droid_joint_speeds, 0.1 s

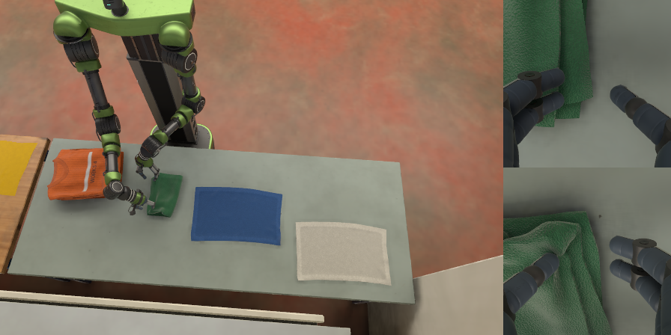R joints -18 32 61 45 -79 104, 629 55 847, 0 12 -99, 0 -99 -12, 45, tips 0 -34 146, 12 28 147, -12 28 146. L joints -26 -8 113 22 -73 105, 464 36 843, 40 11 -91, 0 -99 -12, 40, tips 0 29 146, 12 -28 147, -12 -28 147. Torso joints 638. Base. Camera 1124 628 2599, -40 -3 -91, -10 99 2

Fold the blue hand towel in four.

[-0.02, 0.01, 0.32, -0.13, -0.26, 0.24, 0.60, 0.000, 0.000, 0.000, 0.000, 0.000, 0.000, 0.000, 0.000, 0.000, 0.03, 0.06, 0.27, 0.04, -0.28, 0.13, 0.61, 0.000, 0.000, 0.000, 0.000, 0.000, 0.000, 0.000, 0.000, 0.000, 0.000, 0.000, 0.000, 0.00]
